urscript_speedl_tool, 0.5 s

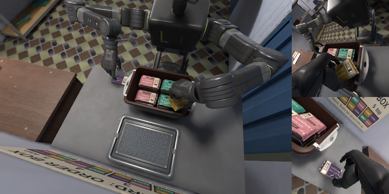R -177 579 422, 2 100 7, -27 7 -96, 39, tips 15 10 125, 16 83 125, 6 43 74, -10 40 66, -21 39 60. L 125 487 215, 1 99 -14, 48 -13 -87, 34, tips 15 -14 124, 16 -81 125, 6 -45 62, -10 -43 56, -22 -41 51. Base. Camera 666, -3 90 42, 100 4 0

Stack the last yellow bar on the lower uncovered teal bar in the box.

speedl(in_tool([0.000, 0.001, 0.029, 0.00, 0.00, 0.00]), a=5) # right
rq_move(152) # right
set_thumb([0.000, 0.000, 0.000]) # right
set_index([0.000, 0.000, 0.000]) # right
set_middle([0.000, 0.000, 0.000]) # right
set_ring([0.000, 0.000, 0.000]) # right
set_little([0.000, 0.000, 0.000]) # right
speedl(in_tool([-0.035, -0.066, -0.013, -0.15, -0.15, 1.22]), a=5) # left
rq_move(204) # left
set_thumb([0.000, 0.000, 0.000]) # left
set_index([0.000, 0.000, 0.000]) # left
set_middle([0.000, 0.000, 0.000]) # left
set_ring([0.000, 0.000, 0.000]) # left
set_little([0.000, 0.000, 0.000]) # left
set_base([0.000, 0.000, 0.000])
